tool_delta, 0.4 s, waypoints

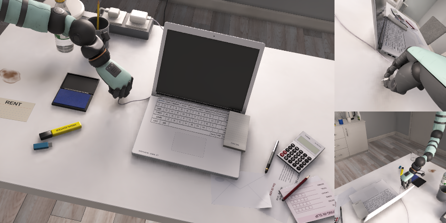R -51 875 844, 4 100 4, 88 -2 -47, 0, tips 14 37 124, 21 54 126, 5 45 64, -12 42 57, -28 40 52. Base. Camera 1628, 8 74 67, 99 -11 0

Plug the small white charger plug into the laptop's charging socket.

R498498504504500495500t502507498i499493497m500500500r500500501l500500500
